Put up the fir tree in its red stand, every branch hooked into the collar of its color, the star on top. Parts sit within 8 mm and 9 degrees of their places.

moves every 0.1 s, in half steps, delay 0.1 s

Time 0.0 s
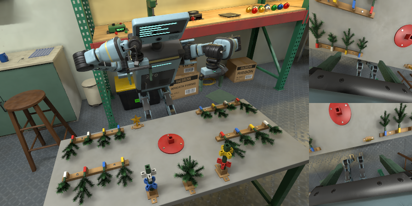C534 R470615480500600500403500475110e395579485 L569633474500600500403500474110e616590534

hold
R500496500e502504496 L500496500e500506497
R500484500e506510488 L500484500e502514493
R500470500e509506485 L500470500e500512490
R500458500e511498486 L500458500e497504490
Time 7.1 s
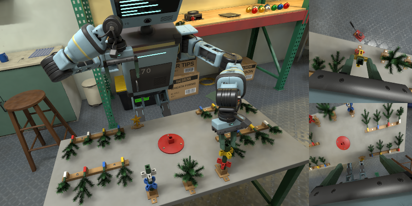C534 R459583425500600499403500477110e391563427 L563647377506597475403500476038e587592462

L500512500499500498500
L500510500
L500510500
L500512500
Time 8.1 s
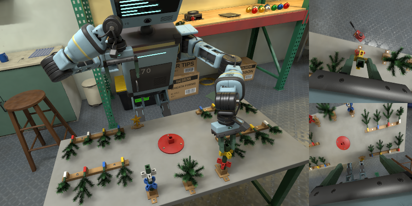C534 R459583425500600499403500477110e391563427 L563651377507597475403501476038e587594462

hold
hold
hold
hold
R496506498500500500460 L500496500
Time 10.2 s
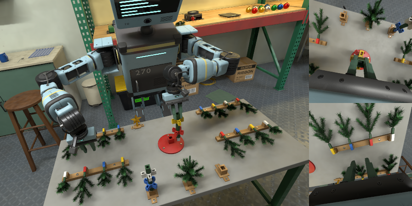C534 R408654389495598519403500477028e366586440 L514635418507597475403500475019e583589460

R455586464507500502500 L466512528
R471568474504500502500 L485512513
R489548486
R498526494500500500500
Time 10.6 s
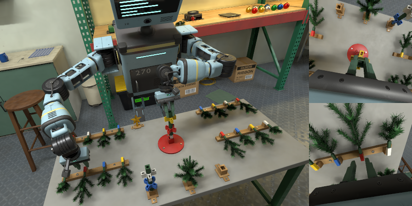C534 R398670382494597525403500477028e373594436 L507637423506597475403500475019e578590457

R500510497
hold
L500500500
hold
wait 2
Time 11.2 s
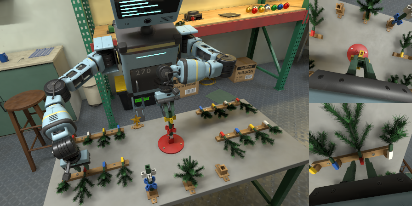C534 R398674382494597525403500477028e374596435 L507637424506597475403500475019e578590457

R500502503 L498502504
R500504503 L498504507
R498506501 L499506508
R498506501 L499506508
R498506501498500501500 L498506510
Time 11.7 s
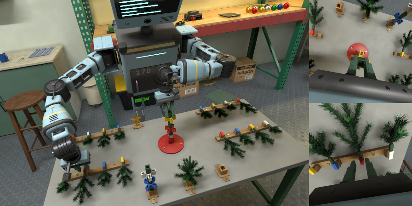C534 R398674382494597525403500477028e374596436 L507638425506597475403500475019e578591457

R497506503 L498504510
R497506503 L498506510
R498506501 L499506508
R500506500 L499508506
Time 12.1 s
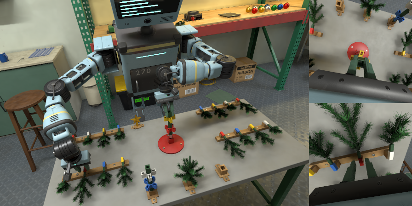C534 R397676382493597524403499477028e374597436 L506640427506597475403500475019e578592457

R500506500 L500510503
R500506500 L500512500
R500504500 L500510500
R500504500 L500510500
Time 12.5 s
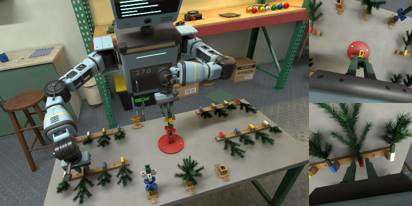C534 R397677382493597524403499477028e374597436 L506642428506597475403500475019e578593458

R500506500 L500510500
R500506500 L500512500
R500504500 L500512500
R500504500 L500510500
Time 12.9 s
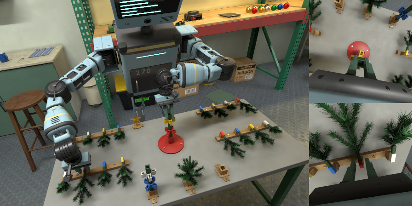C534 R397678382493597524403499477028e375598436 L506644428506597475403500475019e578595458

R500506500 L499510498
L499510498
R500502500 L500510500
L500508500
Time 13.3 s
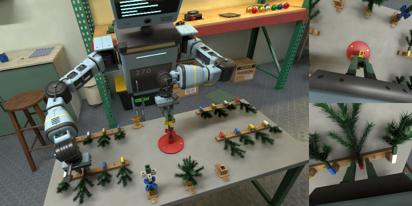C534 R397679382493597524403499476028e375598436 L506647428507597475403500475019e578596458

hold
hold
R500500500501500502472 L500502500500500500521
hold
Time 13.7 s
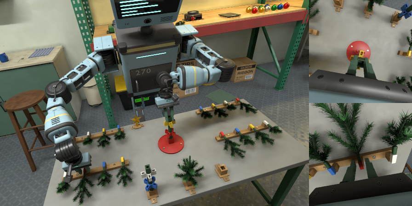C534 R397679382493597524403499477028e375598436 L506648428506597475403500475019e578597458

R500500500500500500500
R500500500
L500498500
R500494500 L498492501
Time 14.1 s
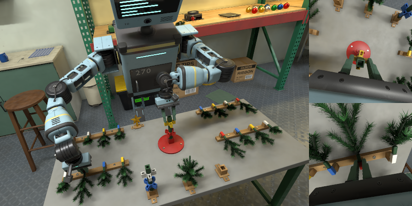C534 R397679382493597524403499477011e375598436 L506648428506597475403500475040e578597458

R500484500 L500482503
R500470500e493480501 L499472506
R502458499 L502466506500500500488
R514448504500506500500 L518462506504500502500
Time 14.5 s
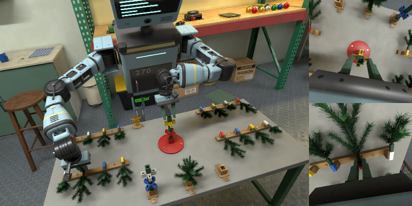C534 R397675382493597524403499477011e374596436 L506643428506597475403500476040e578595458

R533444512500514500500 L543466506513500503500e540476517
R565446519500520500500 L578488504517500505500e565486535
R595452528500524500500 L604514501519500505500
R610466534500526500500 L611540500522500505500
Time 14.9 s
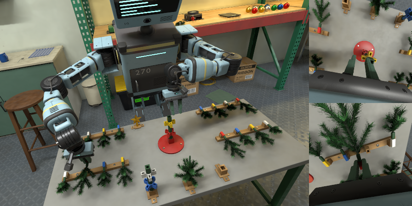C534 R408663385496597524401499488011e372591436 L519639429504599484403500475028e587591462

R613476537499526498500e523492484 L608552497521500506500
R613486540499526498500 L604560498521500506500
R614490539500524500500 L601562497521500504500
R615494540500524500500 L601566497521500504500
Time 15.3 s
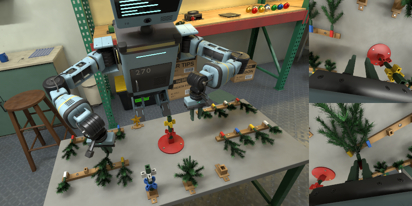C534 R433658393501597523400499508011e377590433 L543650428499600500403500475028e602596475

R614494541499524498500e547504475 L603564496519500505500
R612496543499522498500e554502474 L603558496519500505500e520510528
R612496543500522500500e562504475 L600554496519502505500e512506518
R614494541500522500500e571506476 L586548495515500503500
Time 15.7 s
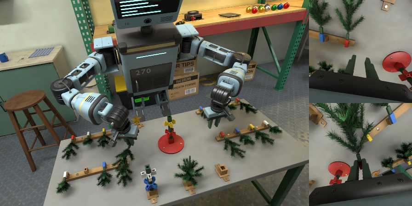C534 R459657402505597522403499525011e388592427 L565664427496599516403500476028e608600483

R612496543500522500500e572508480 L566548498513500503500
R611496544497522500500e574506483 L537536498507500502500
R606498545497522500500e575506485 L516528500506500501500
R591500539499520498500e569506490 L506514501
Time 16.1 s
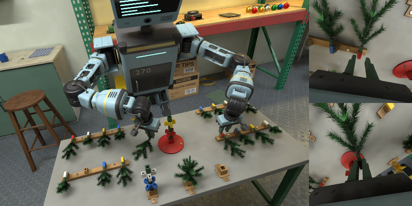C534 R484657411508598520409499541011e404593422 L578673427493597525403500476028e608602484

R574502530500518500500
R550506521500512500500 L499498498
R527512511500508500500
R511508504
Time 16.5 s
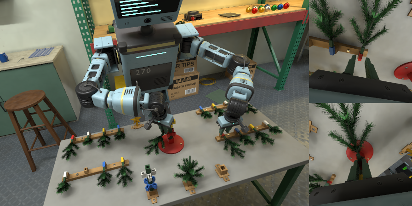C534 R498657417510598519414499550011e418594421 L578675427494597525403500476028e607603483

hold
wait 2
R501500502 L500502500
R504502505 L500506500
R504504507 L501510502
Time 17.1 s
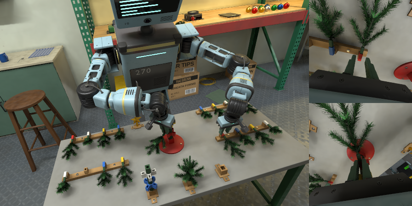C534 R499658417511598518415500552011e419595421 L578675427494597525403500476028e607603483

R505504509 L501510502
R506504508 L500510500
R505506506 L500510500
R503508503 L500508500
